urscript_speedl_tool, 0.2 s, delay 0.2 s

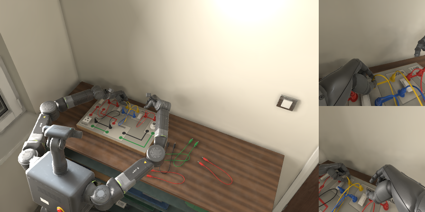R -60 1373 1275, -62 77 19, 29 0 96, 12, tips 15 28 124, 16 66 126, 6 43 74, -10 40 66, -21 39 59. L -197 1450 1357, 58 77 -26, -44 2 -90, 0, tips 16 -38 123, 16 -55 125, 7 -43 68, -9 -40 61, -21 -40 55. Base. Camera 2364, 1 74 68, 100 -2 0

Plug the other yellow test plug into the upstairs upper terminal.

speedl(in_tool([0.000, 0.000, 0.000, 0.00, 0.00, 0.00]), a=5) # right
rq_move(226) # right
set_thumb([0.000, 0.000, 0.000]) # right
set_index([0.000, 0.000, 0.000]) # right
set_middle([0.000, 0.000, 0.000]) # right
set_ring([0.000, 0.000, 0.000]) # right
set_little([0.000, 0.000, 0.000]) # right
speedl(in_tool([-0.010, -0.004, 0.013, -0.25, 0.01, 0.30]), a=5) # left
rq_move(253) # left
set_thumb([0.001, -0.008, -0.005]) # left
set_index([0.001, 0.012, -0.005]) # left
set_middle([0.000, 0.000, -0.005]) # left
set_ring([-0.002, -0.002, -0.005]) # left
set_little([-0.001, -0.005, -0.006]) # left
set_base([0.000, 0.000, 0.00])
